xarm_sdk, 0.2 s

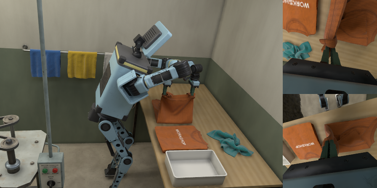R 311 -68 1055, 0 -5 -100, -1 100 -5, 3. L 531 -74 1058, 2 -5 -100, 1 100 -5, 8. Base. Camera -235 -1773 1981, 19 86 -47, 98 -15 11
right.set_servo_cartesian([311.0, -67.8, 1055.2, -177.3, -0.2, -179.6])
right.set_gripper_position(26)
left.set_servo_cartesian([530.7, -74.2, 1057.6, -177.2, 1.0, 179.7])
left.set_gripper_position(59)
base.move(0.0, 0.0, 0.0)

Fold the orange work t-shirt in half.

right.set_servo_cartesian([310.9, -68.5, 1055.2, -177.4, -0.3, -179.6])
right.set_gripper_position(25)
left.set_servo_cartesian([530.7, -74.8, 1057.4, -177.3, 1.0, 179.7])
left.set_gripper_position(46)
base.move(0.0, 22.8, 0.0)
